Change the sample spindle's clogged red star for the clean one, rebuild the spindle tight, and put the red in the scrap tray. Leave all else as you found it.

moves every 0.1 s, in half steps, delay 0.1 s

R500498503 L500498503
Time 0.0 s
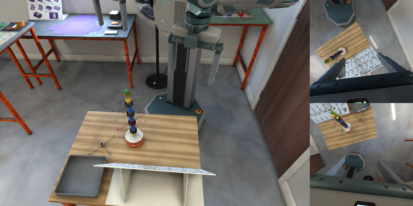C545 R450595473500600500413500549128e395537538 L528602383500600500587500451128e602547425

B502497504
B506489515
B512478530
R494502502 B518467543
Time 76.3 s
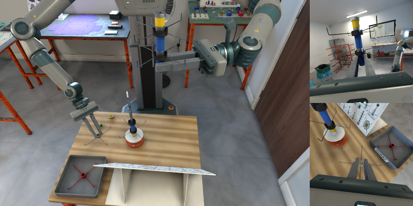C545 R420706404538582457425500434020e344592474 L498574362402500479479500598021e604562451

R504376527
R509370524502502499500
R509366521502502499500
R507366522
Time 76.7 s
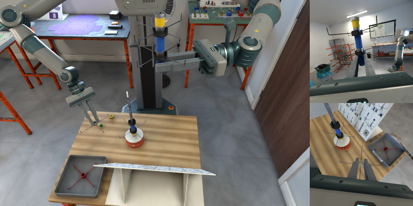C545 R421685409537582456424500435020e336579477 L498574362402500479479500598021e604562451

R507366522500502500500
R507368522
R509368524500502500500
R509366521
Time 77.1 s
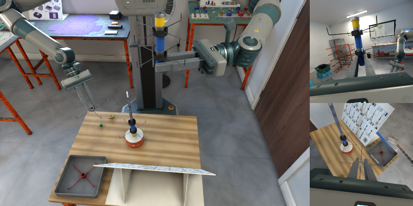C545 R422662412536582456423500436020e331567481 L498574362402500479479500598021e604562451

R509366521500502500500
R517368517502502499500
R527374514502504499500
R543388506e513446472
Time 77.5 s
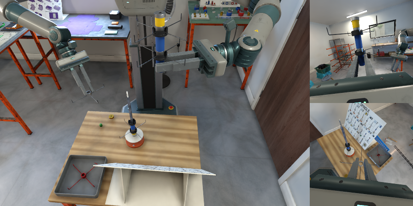C545 R424637416536582455422500438020e328557484 L498574362402500479479500598021e604562451

R559406497500502500500
R580428485500502500500
R598450473500504500500
R612472464
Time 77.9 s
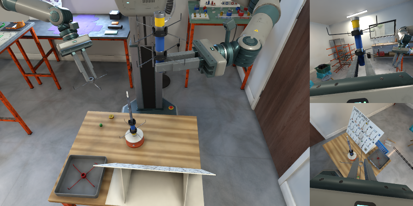C545 R434624414535582455421500439020e335551473 L498574362402500479479500598021e604563451

R620488458
R622500457497502500500e607506391
R618504459497504500500e609508400
R603506466e596510418
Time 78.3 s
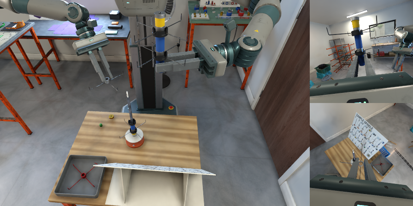C545 R454623407534582454420500440020e352551455 L498574362402500479479500598021e604563451

R583508472e579510439
R553518483e552518463
R531524491
R513520497
